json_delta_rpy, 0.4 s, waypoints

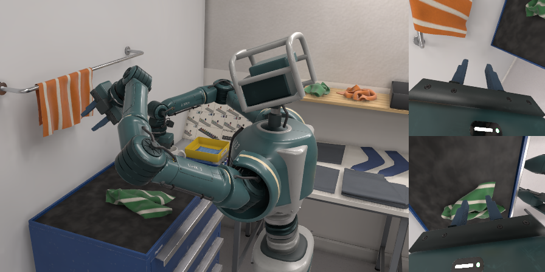R 475 -115 294, 0 1 -100, -99 -12 0, 39. L 516 205 564, 76 0 -65, -65 1 -76, 40. Base. Camera -194 1126 973, 34 -86 -37, -93 -37 2

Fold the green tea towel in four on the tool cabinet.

{"right": {"position": {"x": -4.9, "y": -3.1, "z": -1.4}, "rotation": {"roll": -0.5, "pitch": 0.0, "yaw": -2.5}}, "left": {"position": {"x": 0.2, "y": 0.0, "z": -0.1}}, "base": {"forward": -0.1, "left": -0.1, "turn_left": 0.0}}
